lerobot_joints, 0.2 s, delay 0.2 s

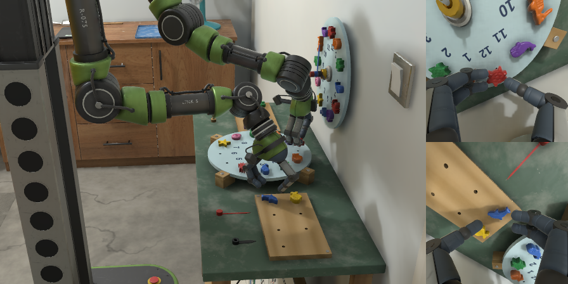R joints -9 -5 94 -37 -63 -119, 490 -226 49, 5 -5 -100, -74 67 -7, 44, tips 0 -31 130, 12 30 131, -12 30 130. L joints -30 32 48 -41 -78 -89, 611 -3 70, 0 0 -100, 60 80 0, 24, tips 0 20 129, 12 -21 131, -12 -21 131. Torso joints 746. Base. Camera 277 -1315 728, 6 89 -44, 100 -7 -1
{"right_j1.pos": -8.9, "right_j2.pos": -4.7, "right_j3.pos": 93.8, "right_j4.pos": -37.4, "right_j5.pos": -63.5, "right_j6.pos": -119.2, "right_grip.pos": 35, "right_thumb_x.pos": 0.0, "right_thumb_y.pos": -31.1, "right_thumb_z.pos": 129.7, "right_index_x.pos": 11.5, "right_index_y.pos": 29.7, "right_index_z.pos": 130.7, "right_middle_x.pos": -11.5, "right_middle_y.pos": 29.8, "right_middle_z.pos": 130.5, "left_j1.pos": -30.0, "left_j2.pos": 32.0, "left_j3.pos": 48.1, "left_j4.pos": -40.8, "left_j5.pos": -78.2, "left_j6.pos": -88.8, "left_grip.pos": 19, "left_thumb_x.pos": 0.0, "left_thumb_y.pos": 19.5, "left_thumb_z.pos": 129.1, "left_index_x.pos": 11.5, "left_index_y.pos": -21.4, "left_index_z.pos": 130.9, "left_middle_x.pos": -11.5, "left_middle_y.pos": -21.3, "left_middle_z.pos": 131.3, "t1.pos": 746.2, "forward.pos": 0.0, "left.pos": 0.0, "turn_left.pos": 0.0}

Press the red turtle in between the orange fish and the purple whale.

{"right_j1.pos": -9.1, "right_j2.pos": -4.4, "right_j3.pos": 91.0, "right_j4.pos": -38.2, "right_j5.pos": -61.7, "right_j6.pos": -117.3, "right_grip.pos": 35, "right_thumb_x.pos": 0.0, "right_thumb_y.pos": -31.5, "right_thumb_z.pos": 129.6, "right_index_x.pos": 11.5, "right_index_y.pos": 29.9, "right_index_z.pos": 130.6, "right_middle_x.pos": -11.5, "right_middle_y.pos": 29.9, "right_middle_z.pos": 130.4, "left_j1.pos": -29.9, "left_j2.pos": 33.4, "left_j3.pos": 43.6, "left_j4.pos": -41.2, "left_j5.pos": -76.7, "left_j6.pos": -84.9, "left_grip.pos": 7, "left_thumb_x.pos": 0.0, "left_thumb_y.pos": 10.8, "left_thumb_z.pos": 124.7, "left_index_x.pos": 11.5, "left_index_y.pos": -13.3, "left_index_z.pos": 128.0, "left_middle_x.pos": -11.5, "left_middle_y.pos": -13.4, "left_middle_z.pos": 128.1, "t1.pos": 746.2, "forward.pos": -0.1, "left.pos": 0.0, "turn_left.pos": 0.0}
